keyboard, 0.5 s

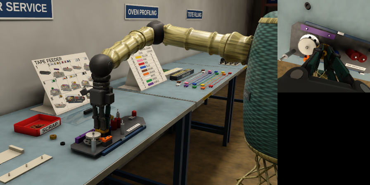R -135 409 1059, 0 100 0, 49 0 87, 13. Base. Camera 488, 0 25 97, 100 -2 0

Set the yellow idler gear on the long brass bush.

> f5 w1 x5
